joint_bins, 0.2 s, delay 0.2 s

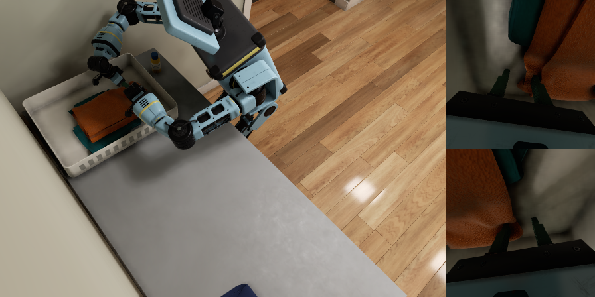R joints 114 43 -101 87 105 -98 31, 465 -276 31, -47 -5 -88, 21 -98 -5, 44. L joints 104 8 -88 87 -86 84 -91, 422 -61 30, -28 -16 -95, 21 -97 11, 44. Torso joints 388. Base. Camera 679 988 1367, -30 -44 -84, -88 48 6

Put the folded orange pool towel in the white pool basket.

129 128 128 127 128 127 128 102 129 128 128 128 129 129 128 103 128 128 128 128
